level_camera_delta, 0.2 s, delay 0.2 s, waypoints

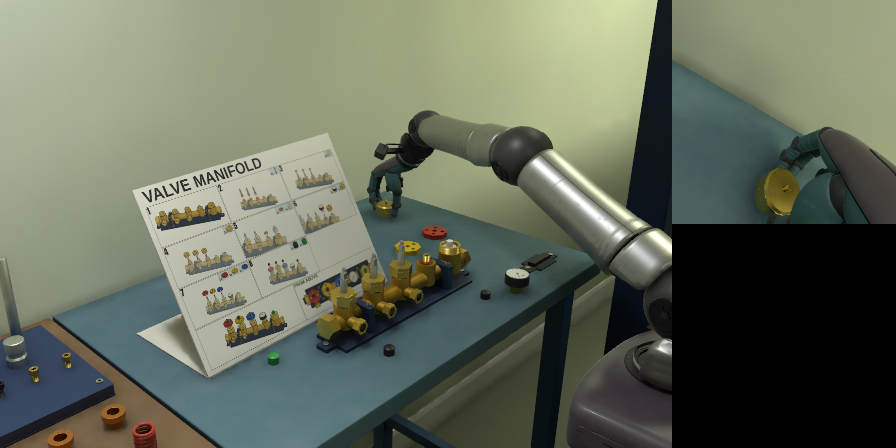R 108 610 1568, 0 100 0, -58 0 82, 42, tips 15 17 125, 24 73 125, 6 74 126, -10 40 63, -21 39 57. Base. Camera 632, 0 38 92, 100 1 0

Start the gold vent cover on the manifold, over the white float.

R510460480500478499486t501509499i500495499m500495499r500500496l500500497 B500500500
